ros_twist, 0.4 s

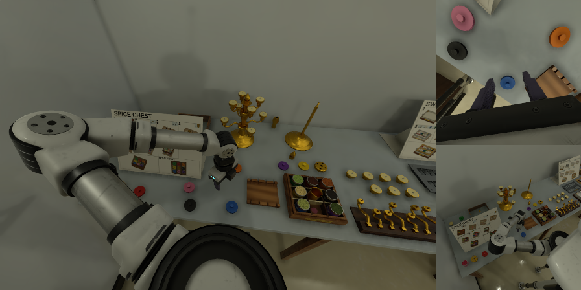R 571 -22 116, 0 -1 -100, 74 -68 1, 56. Base. Head 0 48. Camera 249 0 697, 67 0 -74, 0 -100 0

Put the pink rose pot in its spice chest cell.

twist: {linear: {x: 0.019, y: 0.246, z: -0.001}, angular: {x: -0.01, y: 0.00, z: 0.11}}
gripper: {position: 0.056}
cmd_vel: {linear: {x: 0.000, y: 0.000}, angular: {z: 0.000}}
head: {pan: 0.00, tilt: 0.00}
